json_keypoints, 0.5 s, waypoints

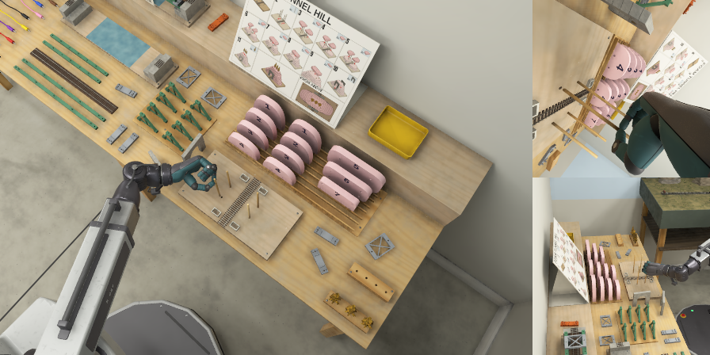R 639 112 136, 22 -96 -20, 97 24 -9, 0, tips 18 39 104, 20 53 102, 6 33 78, -8 29 72, -16 29 63. Base. Camera 381 -296 1386, 27 23 -93, 66 -76 0
{"arm": {"points": [613.4, 226.9, 159.9, 629.7, 109.7, 137.3, 649.0, 114.5, 135.4], "thumb": [17.6, 38.7, 104.1], "index": [20.0, 52.5, 102.1], "middle": [6.4, 33.3, 78.0], "ring": [-8.4, 29.4, 72.3], "little": [-16.3, 29.4, 63.4]}, "base": [0.0, 0.0, 0.000]}

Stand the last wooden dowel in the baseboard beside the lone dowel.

{"arm": {"points": [614.7, 224.4, 153.2, 630.9, 107.2, 130.6, 650.5, 112.0, 128.7], "thumb": [18.2, 44.2, 100.7], "index": [20.8, 48.3, 99.4], "middle": [6.3, 32.9, 78.4], "ring": [-8.7, 29.3, 70.5], "little": [-15.5, 29.6, 64.8]}, "base": [-0.4, -0.4, 0.000]}
